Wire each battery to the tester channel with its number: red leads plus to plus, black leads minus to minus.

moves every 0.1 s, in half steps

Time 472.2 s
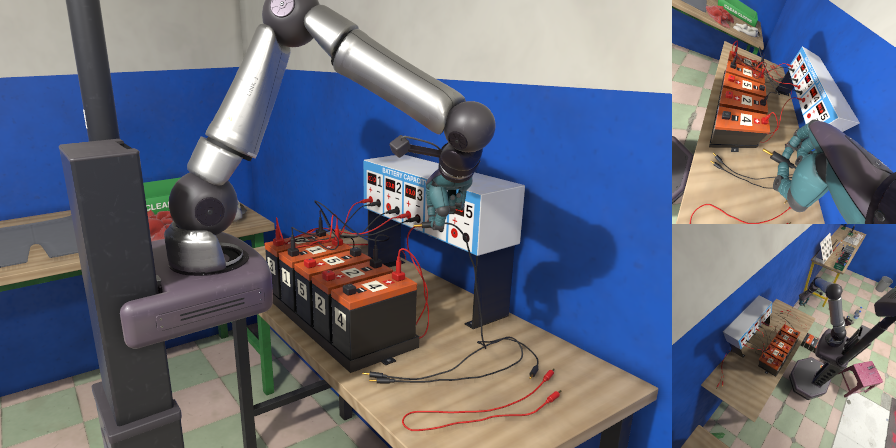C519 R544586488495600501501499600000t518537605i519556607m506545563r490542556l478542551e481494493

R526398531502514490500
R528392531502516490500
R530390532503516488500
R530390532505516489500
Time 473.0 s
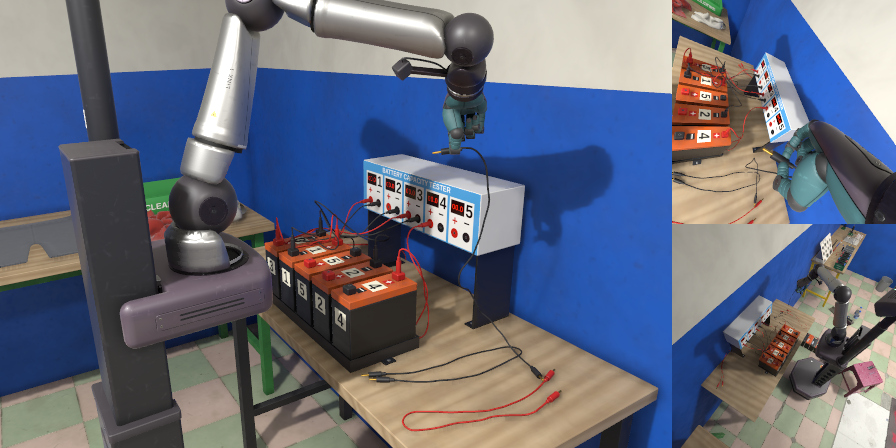C519 R554556498506600504516495599000t519537605i519556607m506545563r490542556l478542551e467487491

R525390528504516491500
R518390523504520491500
R510390517507524490500
R503390512508526491500
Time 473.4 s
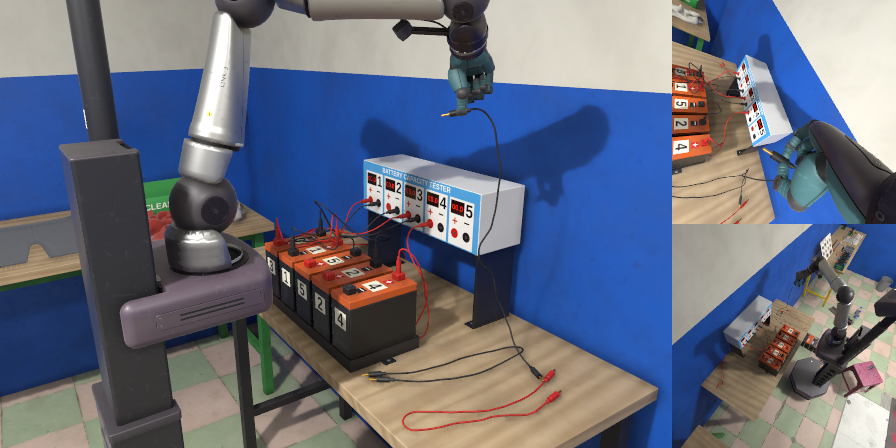C519 R558539502511599505525492597000t519537605i519556607m506545563r490542556l478542551e462486490

R499390508508528491500
R498394506508528492500
R498402506508526492500
R498418504507522494500
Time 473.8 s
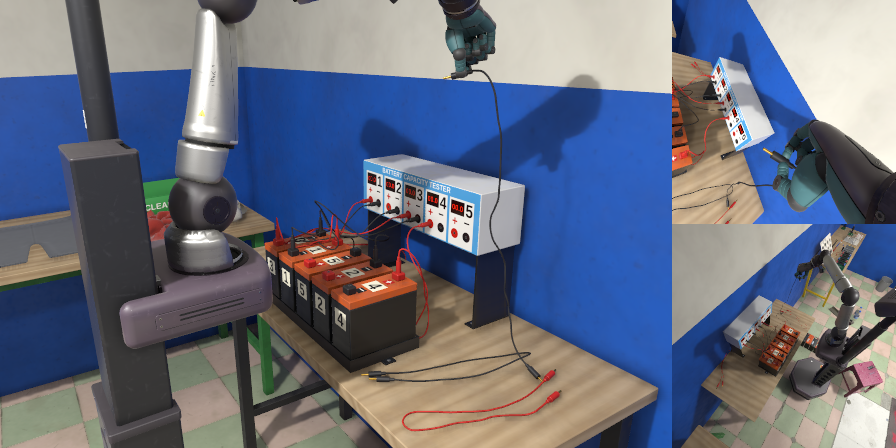C519 R558520504517598507540486591000t519537605i519556607m506545563r490542556l478542551e456484487

R497436501504516495500t502521488
R497460501503510497500
hold
R498492499
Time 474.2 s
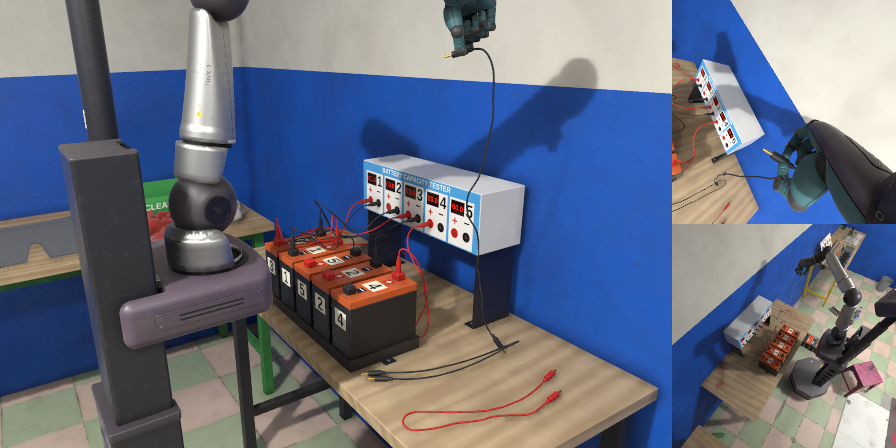C519 R558512505520598508546484587000t518536605i519556607m506545563r490542556l478542551e454484486

hold
hold
hold
hold
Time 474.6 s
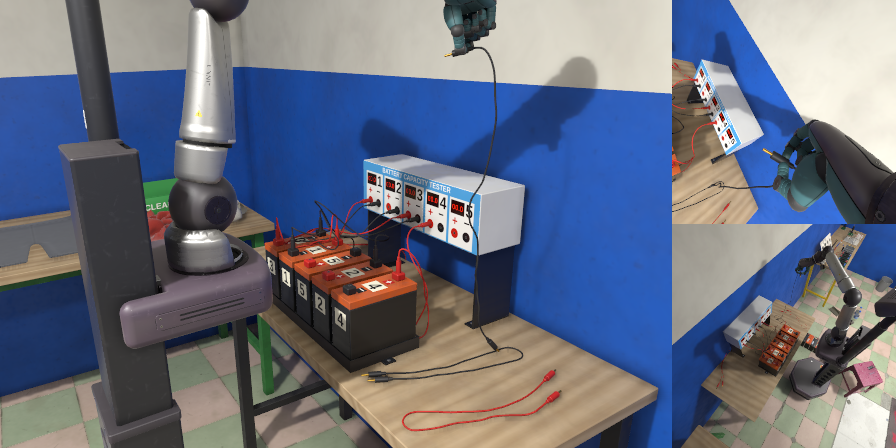C519 R558512505520598508546483587000t518536605i519556607m506545563r490542556l478542551e453484486

R497500497
hold
hold
R497498497
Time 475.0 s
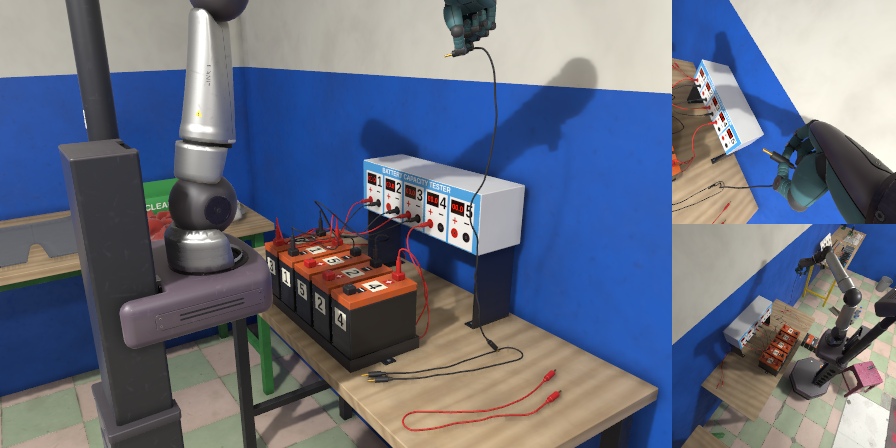C519 R558512505520598508546483587000t518536605i519556607m506545563r490542556l478542551e453484486

hold
hold
hold
hold
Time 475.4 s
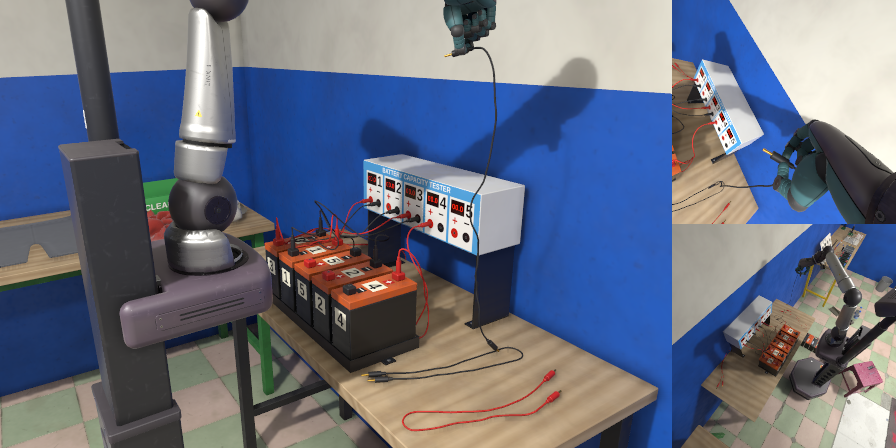C519 R558512505520598508546483587000t518536605i519556607m506545563r490542556l478542551e453484486

hold
hold
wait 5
R504494506500502500500
R509486515502504501500
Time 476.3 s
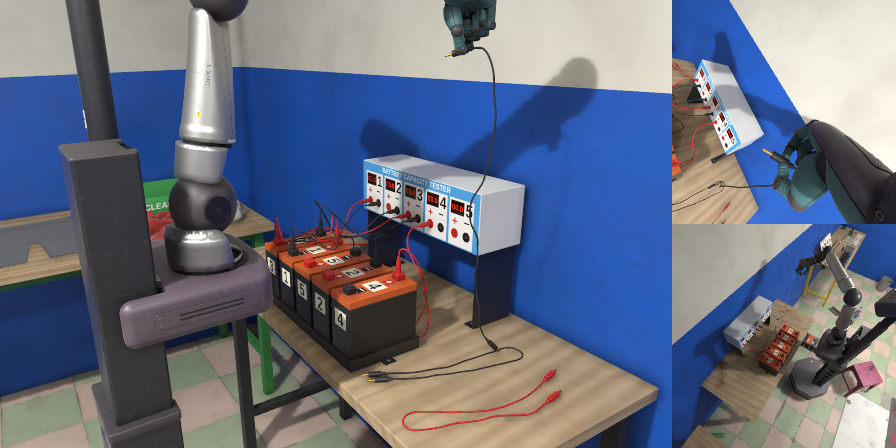C519 R558512505520598508546483587000t518536605i519556607m506545563r490542556l478542551e454484486

R522474529
R532462542504504502500
R538454553504506500500
R542450559504506500500
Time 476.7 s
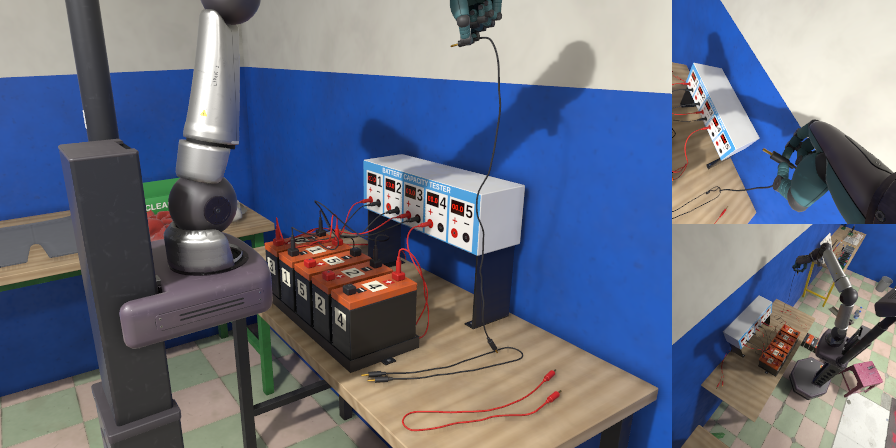C519 R563507511519598509548483586000t518536605i519556607m506545563r490542556l478542551e459485490

R542448559504506500500
R540448554
R533448544504504500500
R522452531504504502500t503520489i506477480
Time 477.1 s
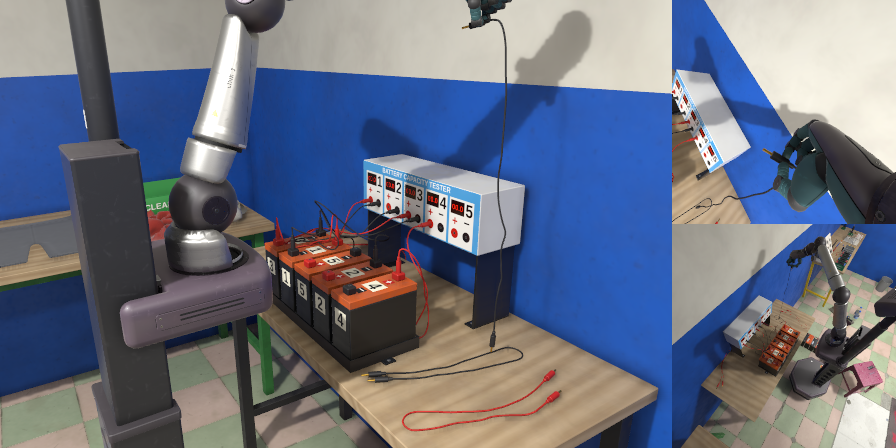C519 R569499520519598510551481584000t518536605i519556607m506545563r490542556l478542551e468488494

R509460515502506501500
R501472498502506501500
R494482484
R488490473501506498500
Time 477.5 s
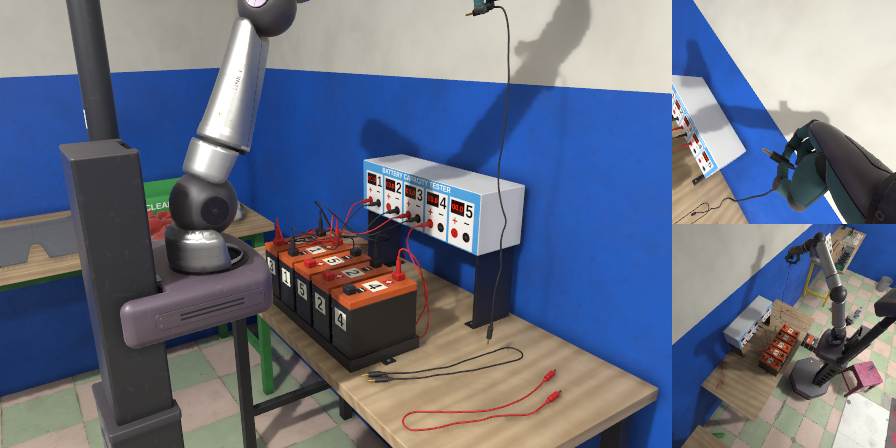C519 R571494521519598511553481583000t519536605i519555607m506545563r490542556l478542551e471490495

R483494463501506498500
R479498457500506500500
R477498451500506500500
R478500449
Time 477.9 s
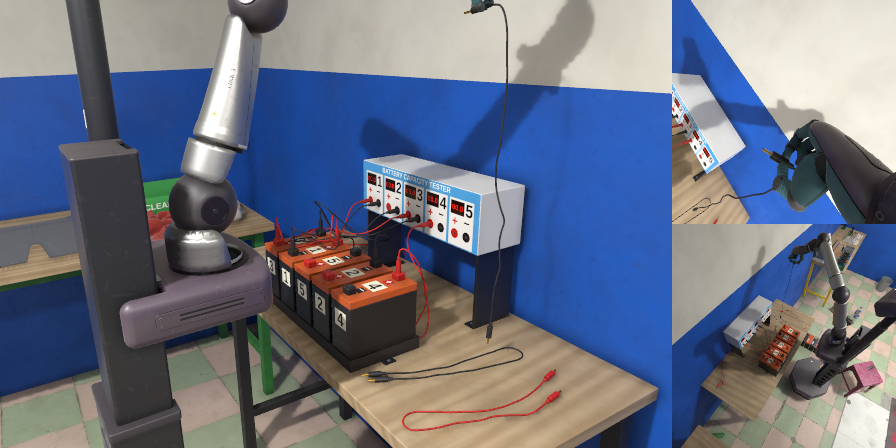C519 R569494516520597510555480581000t519536605i519555607m506545563r490542556l478542551e467488493

R478498449498506499500
R478500449
R477498451498506499500
R478500449498506499500
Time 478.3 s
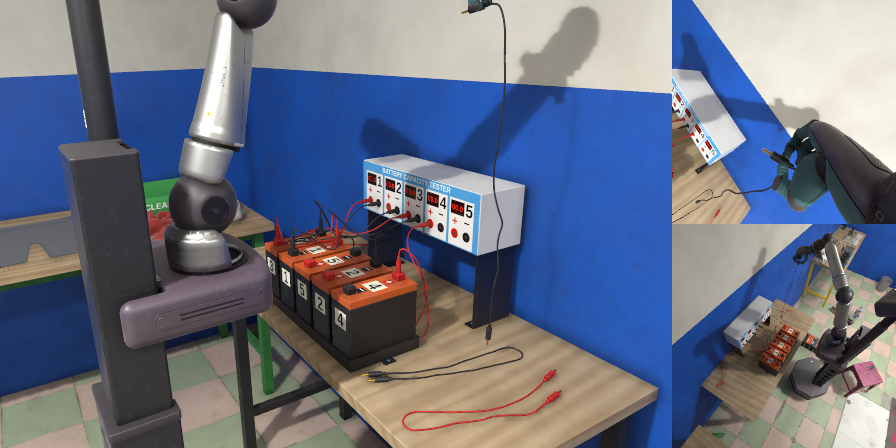C519 R565494508520598509558481579000t519536605i519555607m506545563r490542556l478542551e463486491

R477498451498506499500
R478500449498506499500
R477500451499508502500
R479502452500508500500
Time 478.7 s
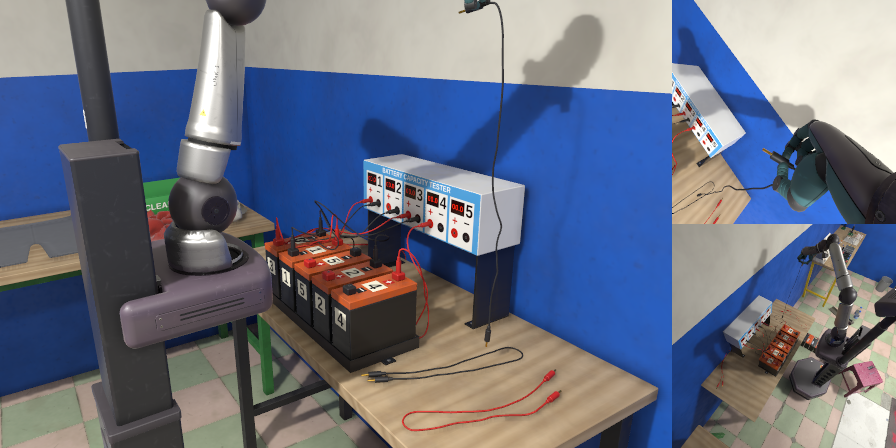C519 R562494500521598508560481577000t519536605i519555607m506545563r490542556l478542551e459485488

R481508457500510500500
R485516463500510500500
R489526476502510501500
R494532484502510501500
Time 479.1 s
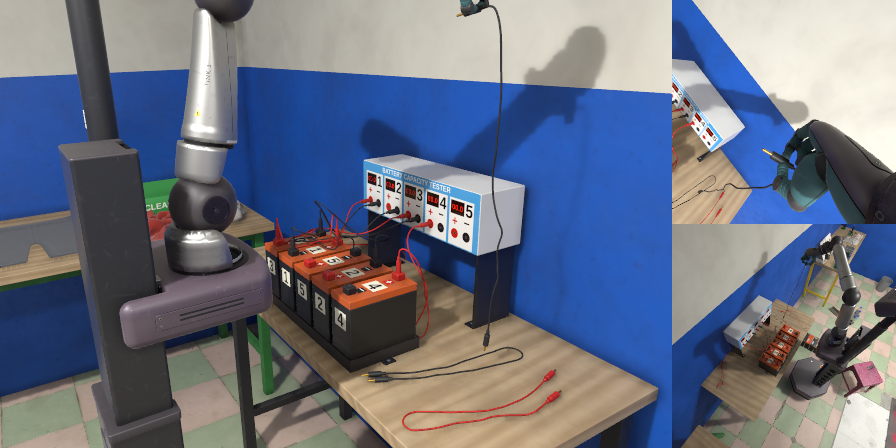C519 R560496495521598507564481574000t519536605i519555607m506545563r490542556l478542551e455484486

R497534492502510501500
R499536497502510501500
R500536500503510499500
R500536500503510499500
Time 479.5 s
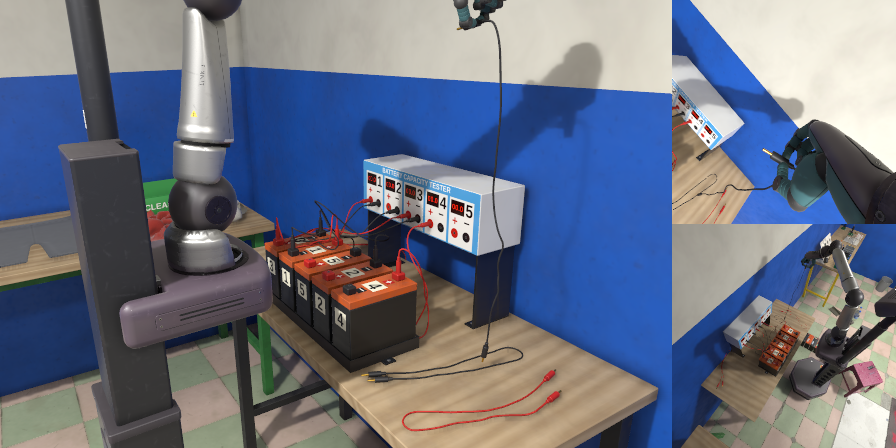C519 R560502494521598507568480570000t519536605i519555607m506545563r490542556l478542551e451483484

R501536503503510499500
R505538504503510499500
R517546511503512499500
R535556521504512500500
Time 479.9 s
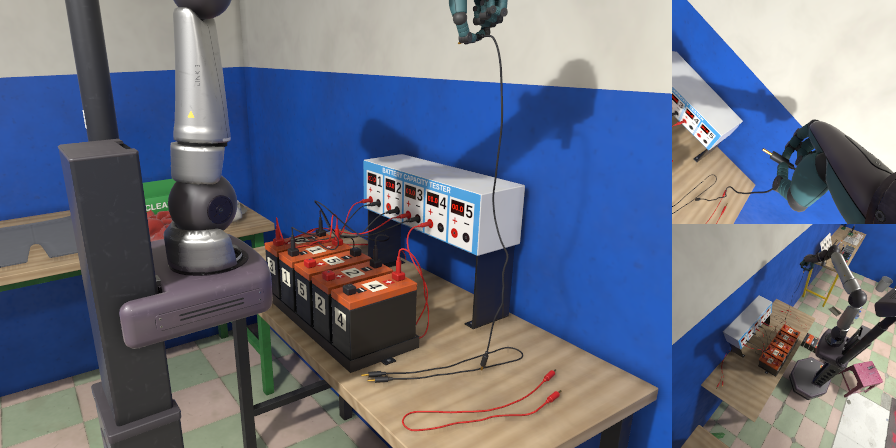C519 R561508495521597507572479566000t519536605i519555607m506545563r490542556l478542551e448483482

R555570534504510500500
R575582545504510502500
R587588552504510500500
R592592554504510500500
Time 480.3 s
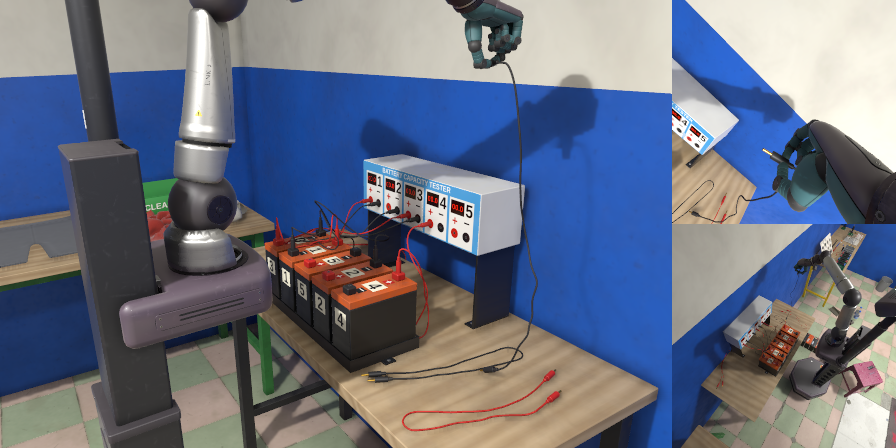C519 R571520501521597508576478562000t519536605i519555607m506545563r490542556l478542551e455484489

R594592555504510500500
R590590553504510500500
R578578546504510500500
R561562535504512500500
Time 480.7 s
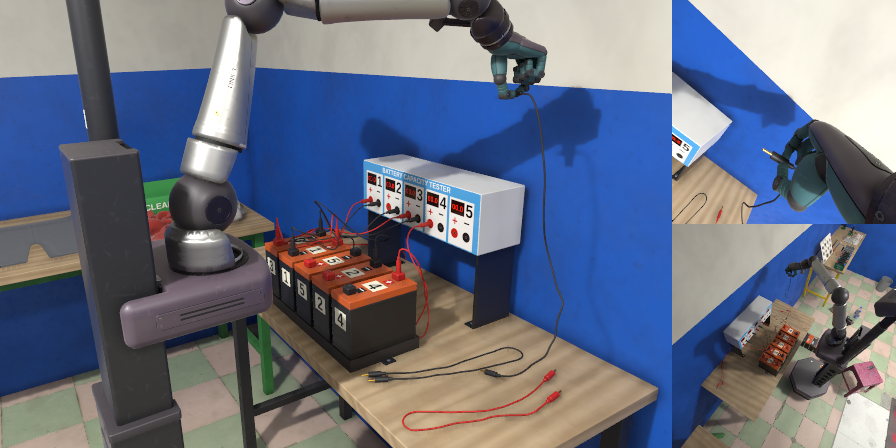C519 R586534510521597509579477557000t519536605i519555607m506545563r490542556l478542551e467489498

R538538523504512500500
R519518510504510500500
R507504505t501521489
R502500501503504499500
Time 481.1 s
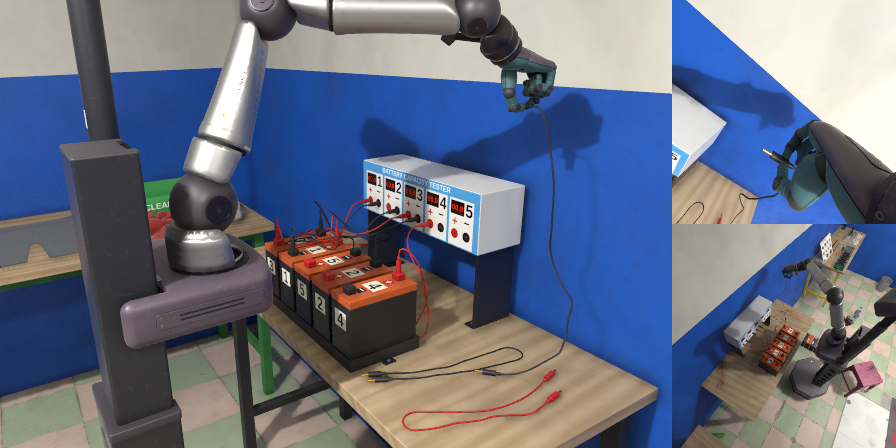C519 R590538513521597510582476552000t519536605i519555607m506545563r490542556l478542551e471491501

hold
hold
hold
hold
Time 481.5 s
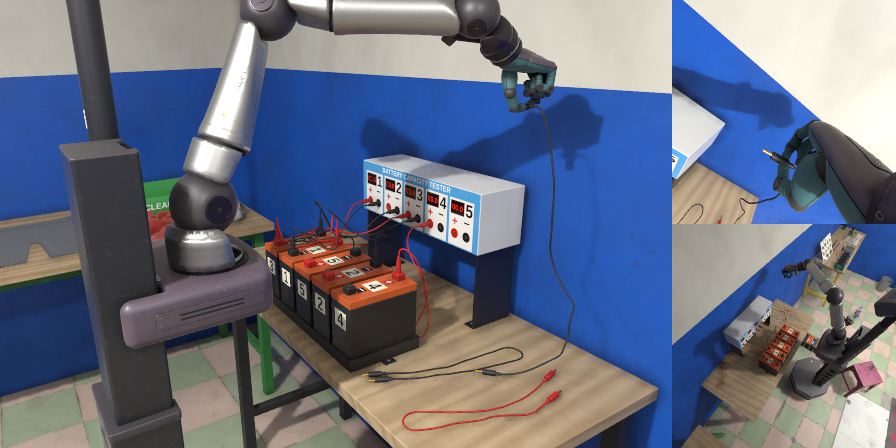C519 R591539514522597511582476551000t518536606i519556607m506545563r490542556l478542551e471491501

hold
hold
hold
hold
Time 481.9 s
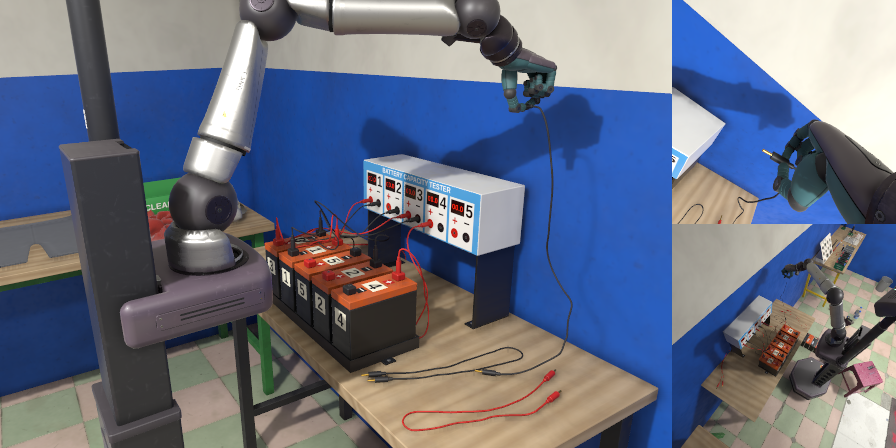C519 R591539514522597511582476551000t518536606i519556607m506545563r490542556l478542551e471491501

hold
hold
hold
hold
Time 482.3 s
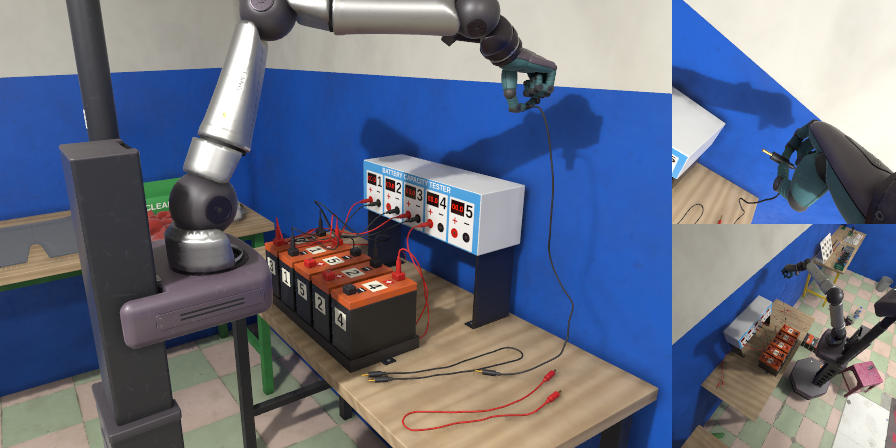C519 R591539514522597511582476551000t518536606i519556607m506545563r490542556l478542551e471491501

hold
R490514502500504500500
R482530507500508500500
R469556511504516500500
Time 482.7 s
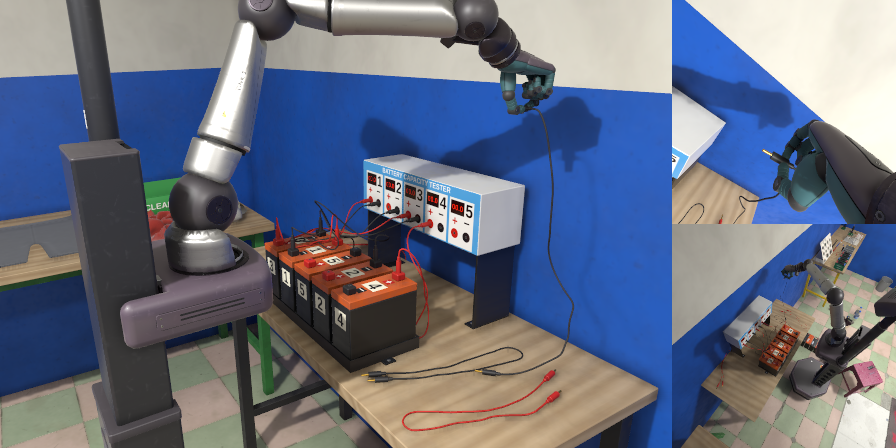C519 R590540514522597510583476550000t518536606i519556607m506545563r490542556l478542551e470491501

R456576512509524499500e453482493
R447594508518536499500
R442602504523546497500
R443604502528554495500
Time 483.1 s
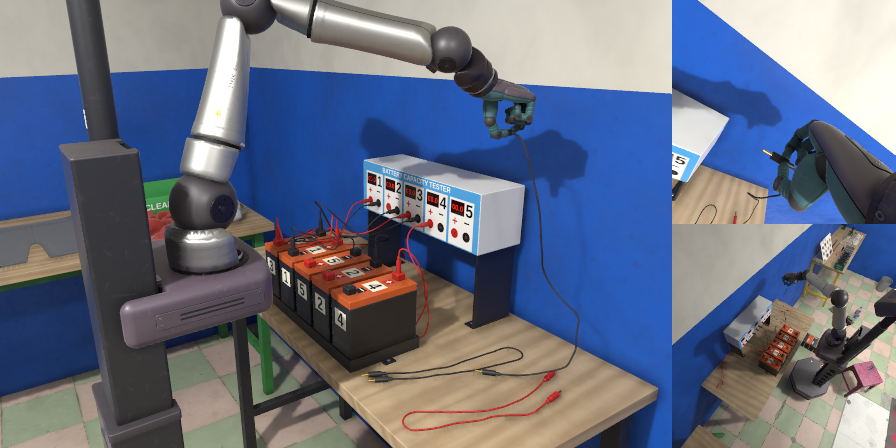C519 R583553516525596514590472534000t518536606i519556607m506545563r490542556l478542551e462488500

R446600503529558493500
R453594504528558496500
R458588506523556501500e494494482
R463584510519556506500e504504510
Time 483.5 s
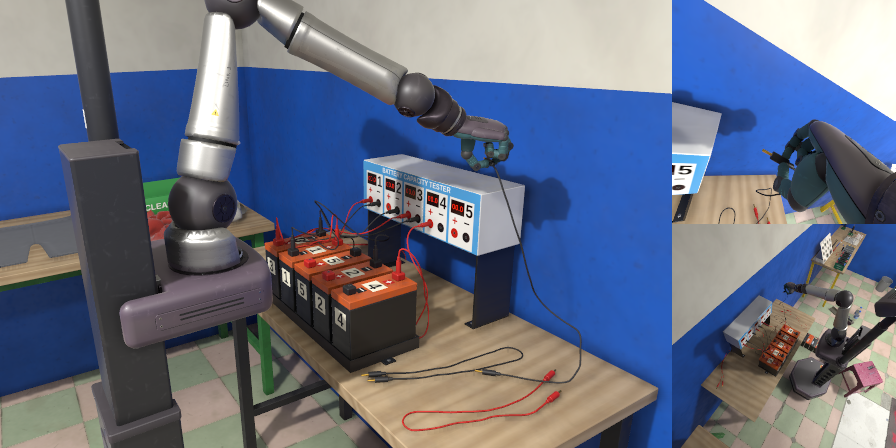C519 R577566518532593520594467505000t518536606i519556607m506545563r490542556l478542551e458486497

R466582518517556507500
R467586527512556512500
R466590535511558515500
R467594542508558523500
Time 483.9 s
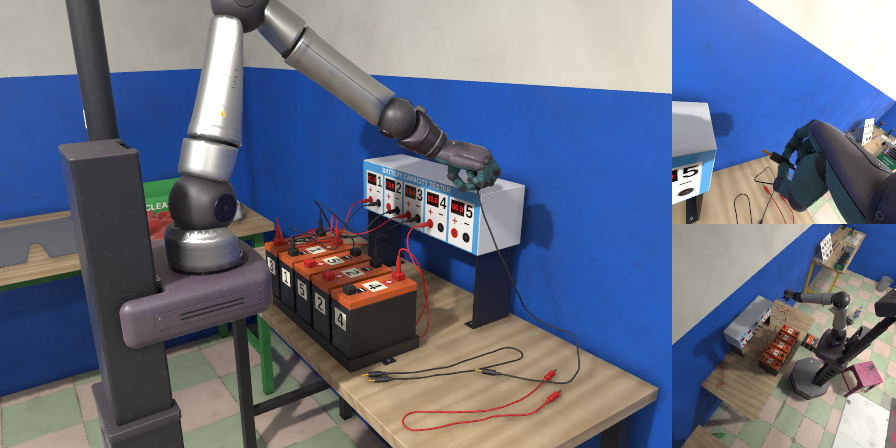C519 R572581522533592518591473470000t518536606i519556607m506545563r490542556l478542551e460488502

R466596551507558529500
R465600557508556534500
R465602563508554538500
R463602567510554543500
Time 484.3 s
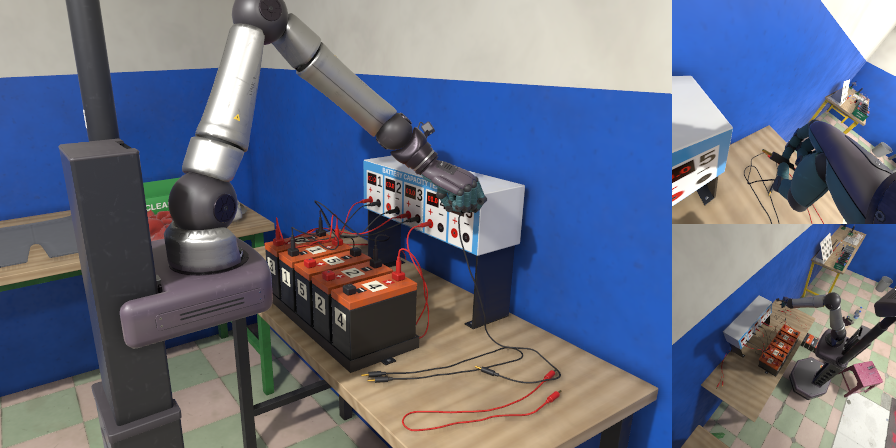C519 R567594529525596513583486446000t518536606i519556607m506545563r490542556l478542551e467494511

R464602570511554546500
R467598568514552545500
R473592564515548541500
R482576553513540531500
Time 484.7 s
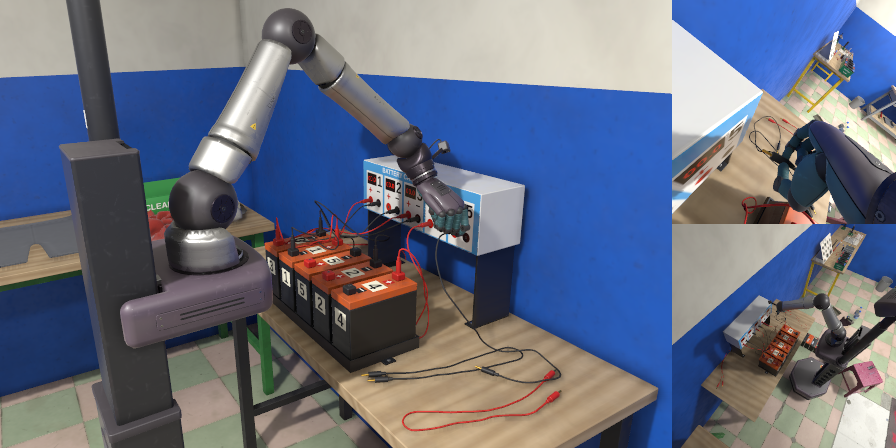C519 R561612541504599515562509422000t518536606i519556607m506545563r490542556l478542551e479503518

R492558540510534522500
R499536523
R502520512504514506500
hold
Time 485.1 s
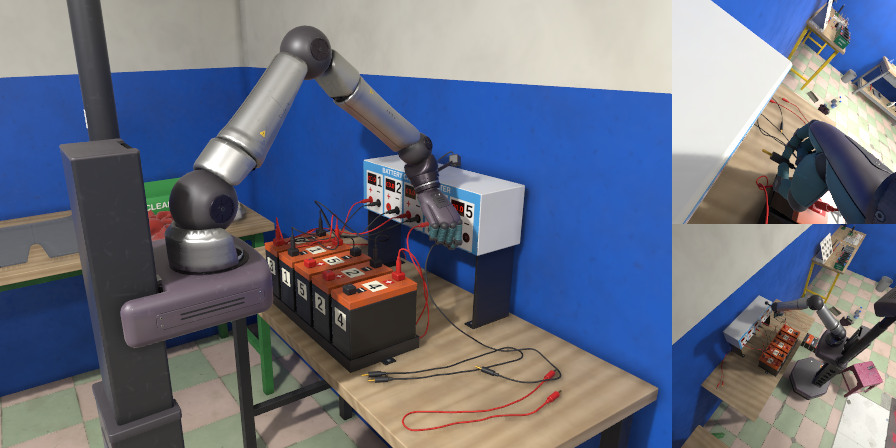C519 R560619546497598519549517414000t518536606i519556607m506545563r490542556l478542551e485510522

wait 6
R500498496
Ri506478479
hold
hold
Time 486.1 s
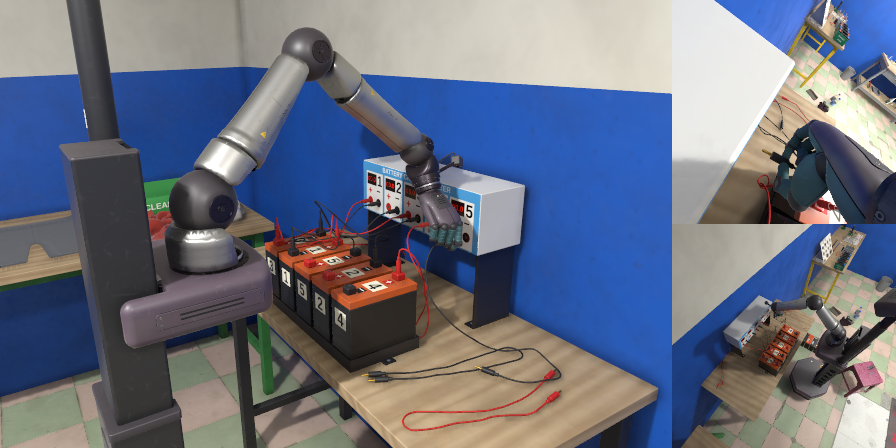C519 R560620546497598519547518414000t518536606i519556607m506545563r490542556l478542551e486510522

hold
R508496506
R519494512
R527496518500502500500
R530496517
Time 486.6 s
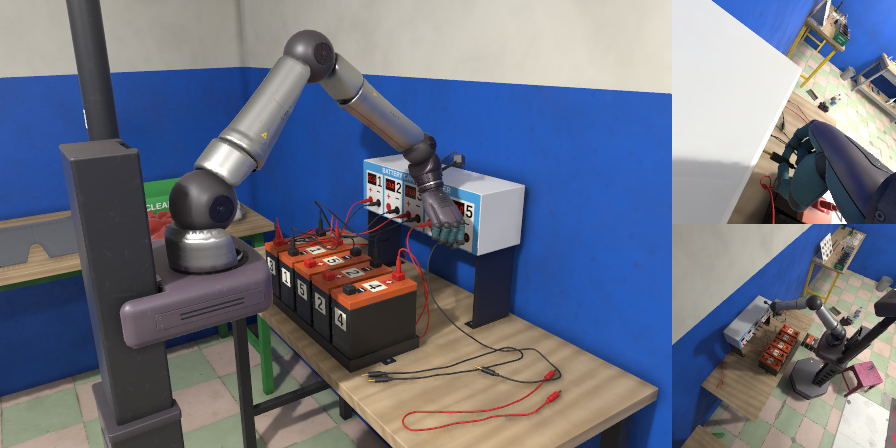C519 R562619548497598519547518414000t518536606i519556607m506545563r490542556l478542551e487512523

R528498516500502500500
R523498512
R517498507
R509498504
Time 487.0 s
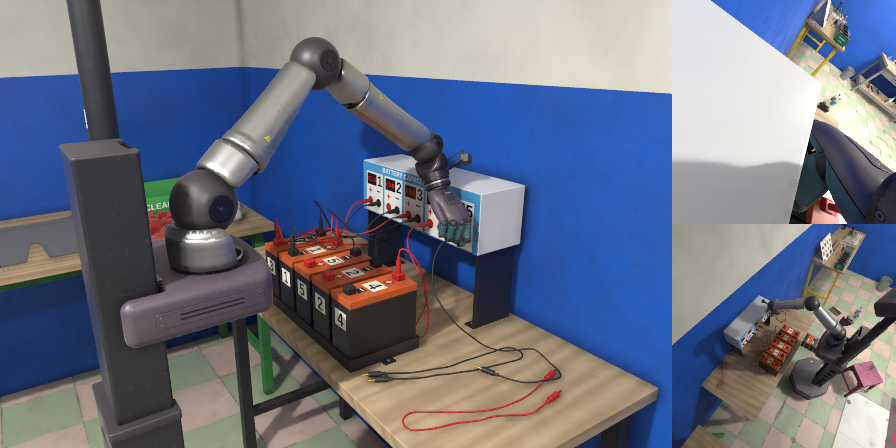C519 R566619551497598519546518413000t518536606i519556607m506545563r490542556l478542551e489515524

hold
hold
hold
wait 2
R507498503500502500500
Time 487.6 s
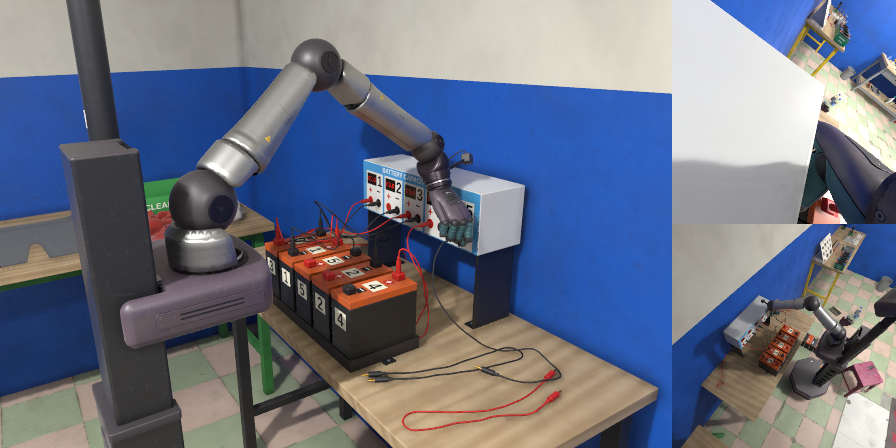C519 R567619551497598519546518413000t518536606i519556607m506545563r490542556l478542551e490515524

R514498508499504502500
R523498512498508504500
R528498516500512504500
R527500518500512504500t504520490
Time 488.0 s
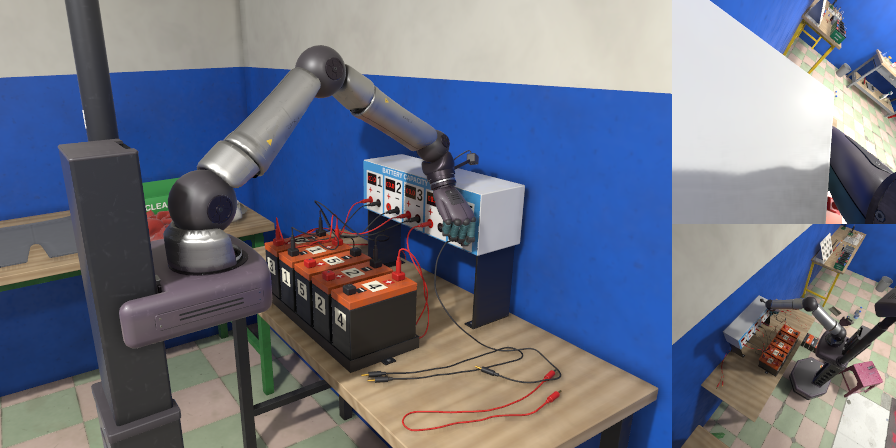C519 R569619552496598518542518411000t515536605i519556607m506545563r490542556l478542551e492518525

R527496518501510503500
R523496516t506522485i505479484
hold
hold
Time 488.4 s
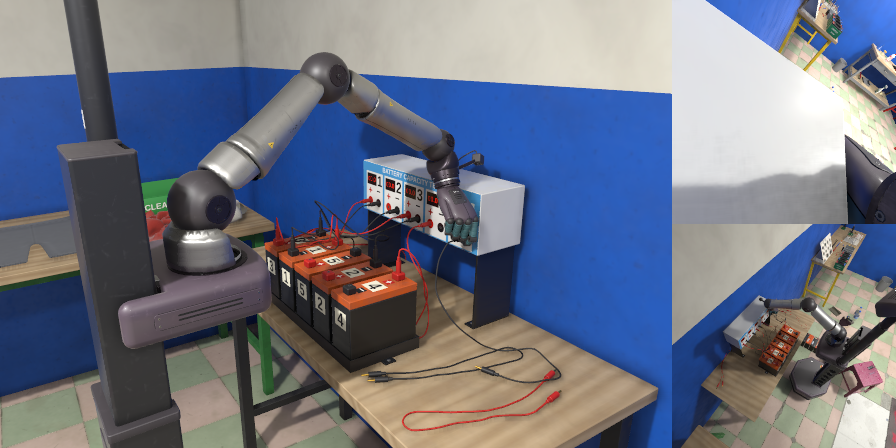C519 R571619553496598518538519409000t513537605i519556608m506545563r490542556l478542551e494522526

hold
hold
R506496502t506516490i504482488
R500496496500500500500t502506497i501493497e501494492
R499492493t500499500i500501500
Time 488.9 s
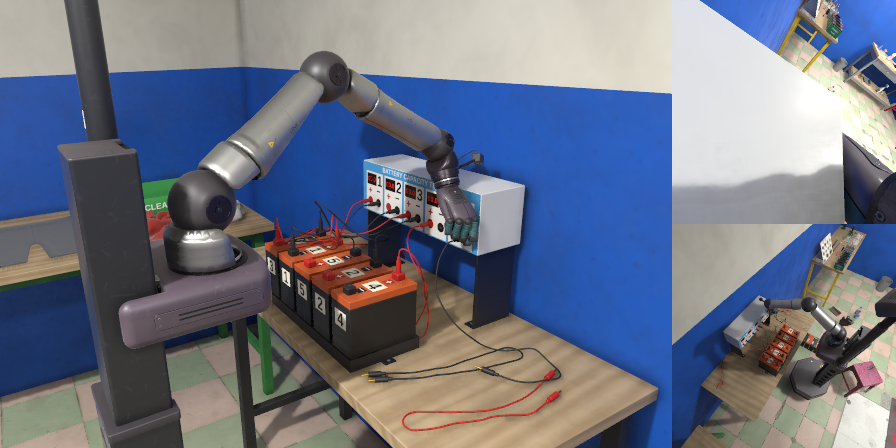C519 R571619553497598519538519409000t512537605i518557608m506545563r490542556l478542551e494521526

R499484493t500497500i500503500
R496470490t500496501i500504499
R494458484
R490454483t500498500
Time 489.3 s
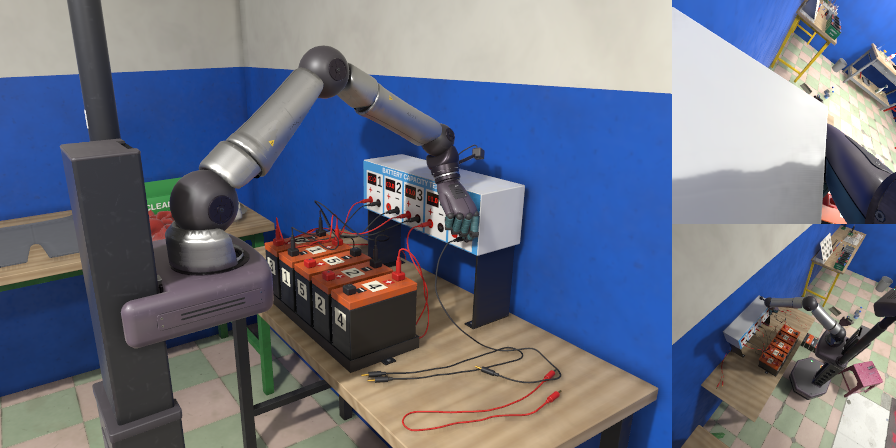C519 R570615552497598519538519409005t512533606i518561607m506545563r490542556l478542551e493518524

R488460482t501500499i499502500m500500502r500499501l500499501
R491474485t503500500m500499506r500499504
R493484491t504500501m500498507l501498505
Rt504499501m500499507r500499507l500499503
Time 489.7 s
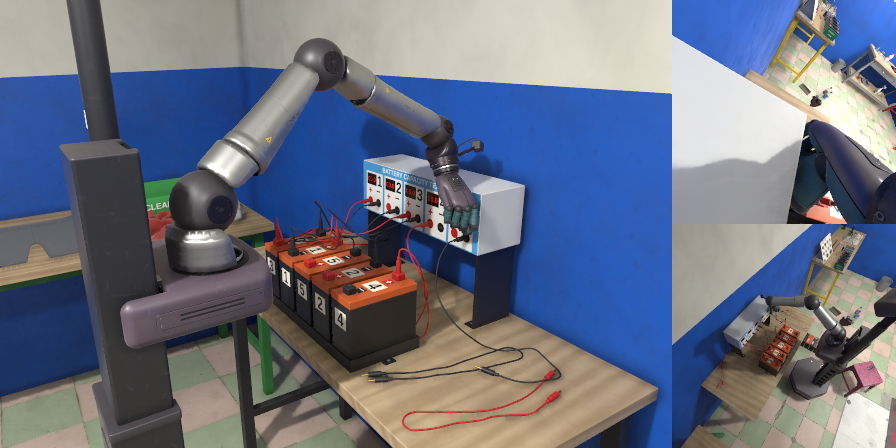C519 R569611550496598519538519409006t515532606i518562608m506543569r490541560l478540554e491515522

Rm500500505l501499506
Rm500500502r500499505
Rm500500502r500500502l501499504
Rt500497500i499503500m500500502r500500501
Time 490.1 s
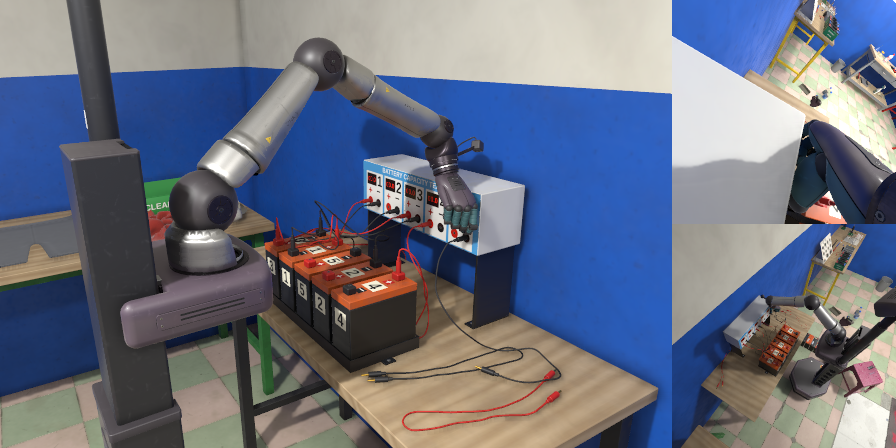C519 R569611550496598518538519409006t517532606i518563608m506543573r490540565l479539559e491515522

R501496492500492500500r500500501
R502492486498482499500i500502500
R505488467497468497500
R507488448496456494500
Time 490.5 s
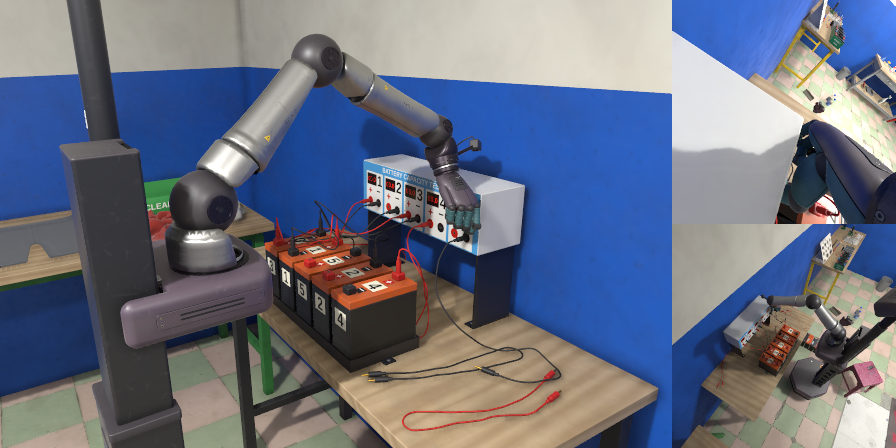C519 R570610548495598517547517413011t517529606i518565608m506543574r490540566l479539559e490513521

R511492427495444491500
R515500413494434489500
R516512405493430486500
R516520407494428484500
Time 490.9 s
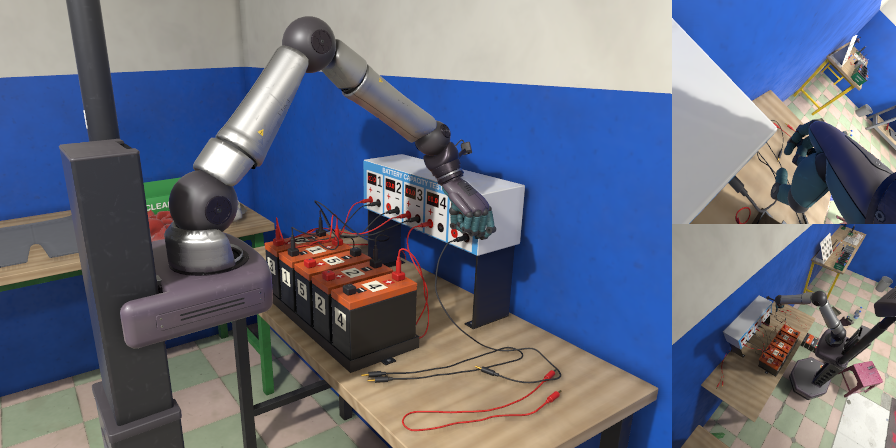C519 R572611535496599512574511434011t517529606i518565608m506543574r490540566l479539559e487506514

R516530411496428483500
R515538417496428483500
R517544423498430484500
R518552427500430485500
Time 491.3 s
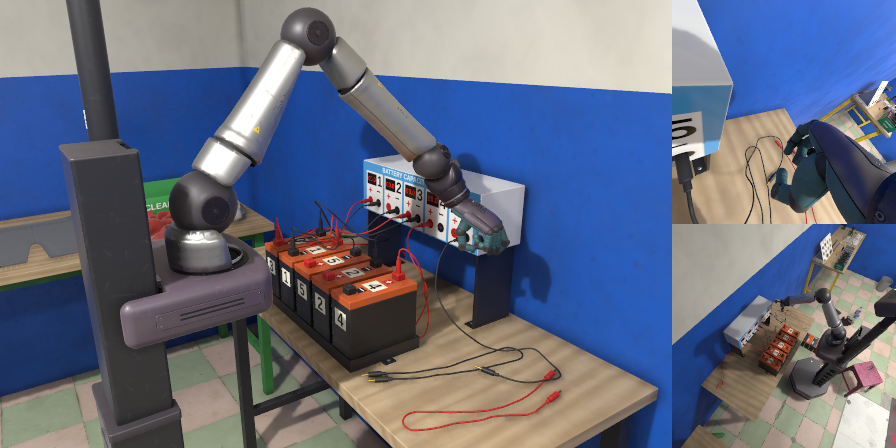C519 R575616524500600509593504462011t517529606i518565608m506543574r490540566l479539560e487502507

R519558430501428487500
R518566432502428490500
R519574434501426492500e577540435
R522580438503426493500e584552425
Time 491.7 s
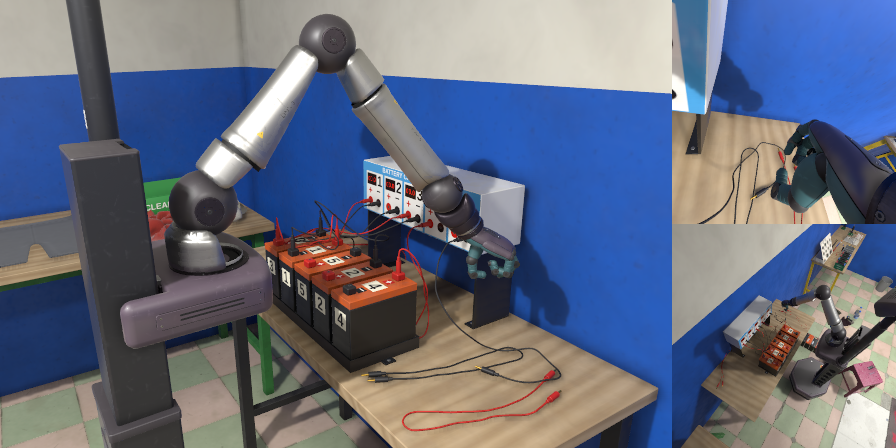C519 R579627512502600510600498505011t517529606i518565608m506543574r490540566l479539560e496506499

R520586443502426496500
R521590446501428498500
R520596448498428499500
R519600449497428501500
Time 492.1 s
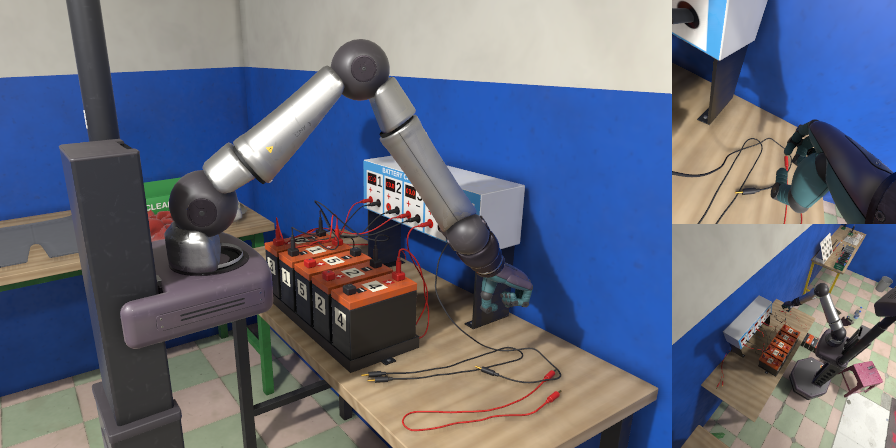C519 R583641504499600509590497543011t517529606i518565608m506543574r490540566l479539560e509516487

R516602452497430501500
R512600455495436502500
R509588463495450502500
R506570470496464500500
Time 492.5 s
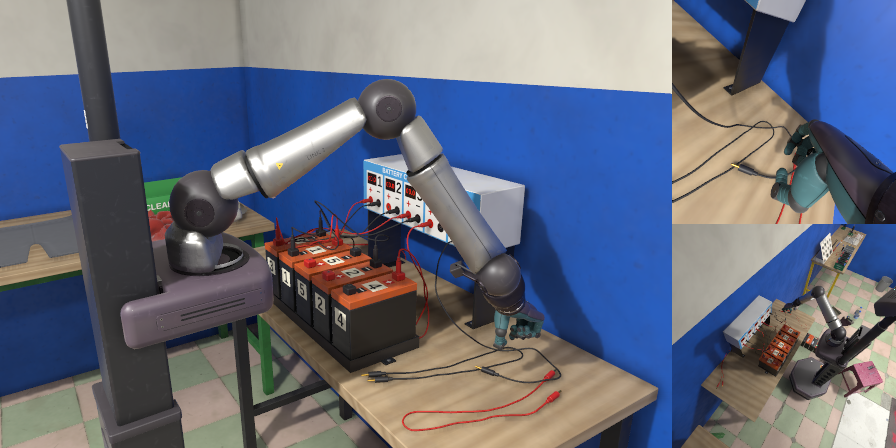C519 R586656497495600506571499570011t517529606i518565608m506543574r490540566l479539560e520532482

R503546484497480501500
R500526489498490499500
hold
hold
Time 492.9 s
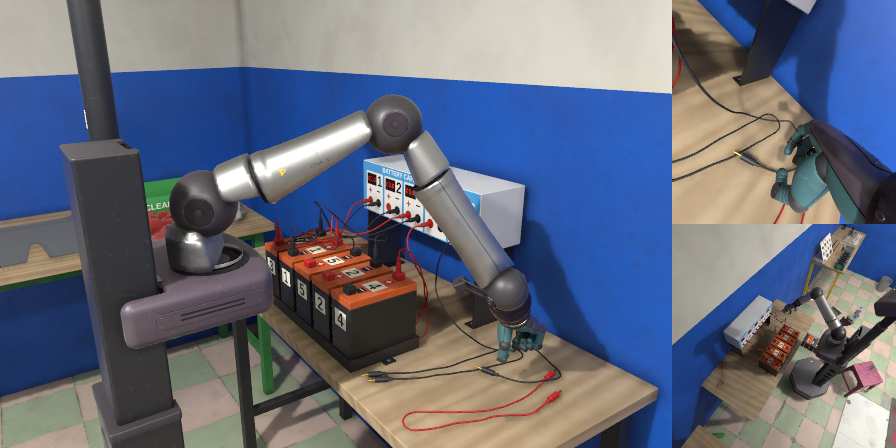C519 R586661495495600505567500575011t517529606i518565608m506543574r490540566l479539559e523538481

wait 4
R497498503
hold
hold
hold
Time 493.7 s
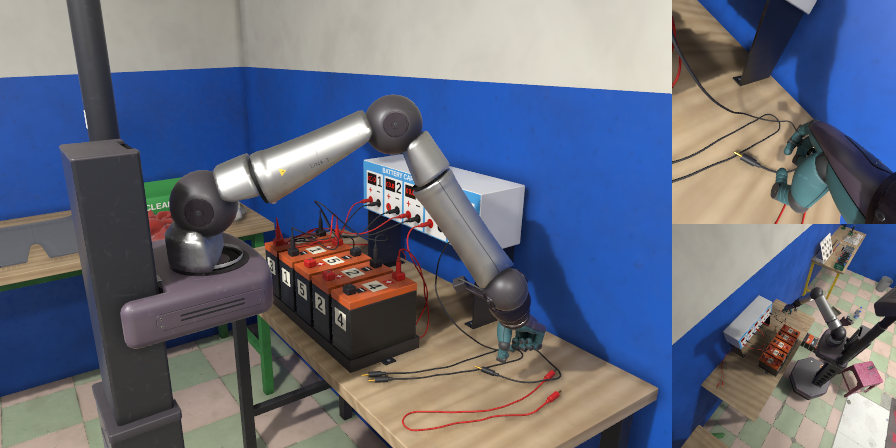C519 R586661496495600505567500574011t517529606i518565608m506543574r490540566l479539559e523538481

hold
R487514510500498500500
R474532520
R464556528500496500500
R462570529500496500500
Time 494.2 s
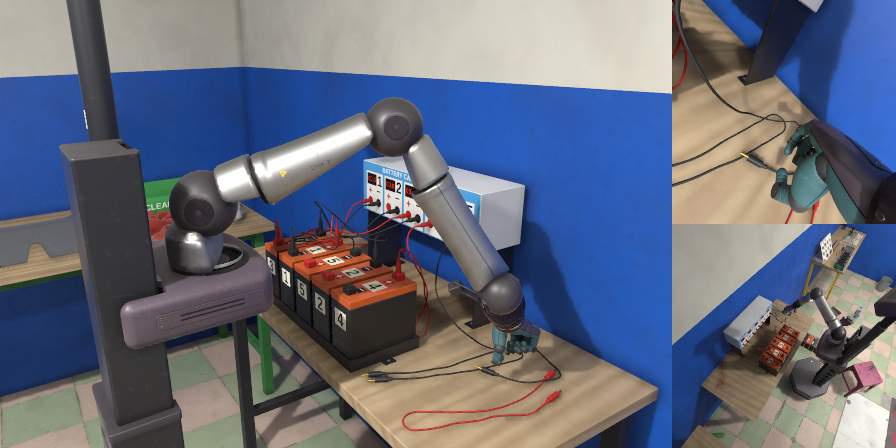C519 R583665498495600505566500575011t517529606i518565608m506543574r490540566l479539559e523540481

R470566524
R481554514
R491534507
hold
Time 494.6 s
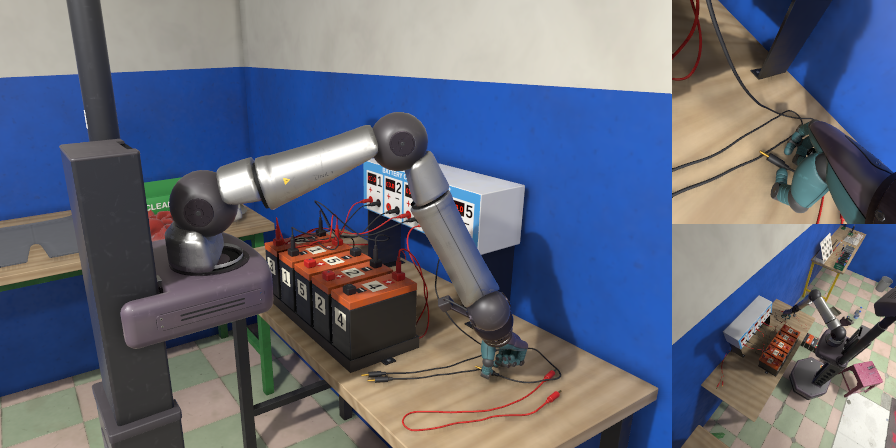C519 R580674501495600505565500576011t517529606i518565608m506543574r490540566l479539560e525546481

R492506494
R484502487
R480500481
R480498481
